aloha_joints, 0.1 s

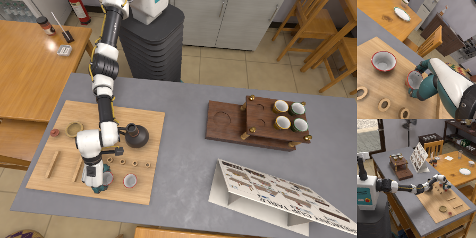R joints 33 58 44 31 -57 27, 390 -801 48, 0 0 -100, 50 -87 0, 45, tips 15 17 124, 24 77 125, 6 76 125, -10 40 64, -21 39 58. Torso joints 348. Base. Camera 652 -677 791, -22 34 -91, 81 58 3
[0.575, 1.012, 0.762, 0.533, -1.001, 0.468, 0.46, 0.015, 0.017, 0.124, 0.024, 0.077, 0.125, 0.006, 0.076, 0.125, -0.010, 0.040, 0.064, -0.021, 0.039, 0.058, 0.348, 0.000, 0.000, 0.000]

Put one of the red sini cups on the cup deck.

[0.577, 1.012, 0.766, 0.531, -1.006, 0.469, 0.30, 0.016, 0.030, 0.122, 0.024, 0.068, 0.124, 0.006, 0.067, 0.123, -0.010, 0.040, 0.061, -0.020, 0.040, 0.055, 0.348, 0.000, 0.000, 0.000]
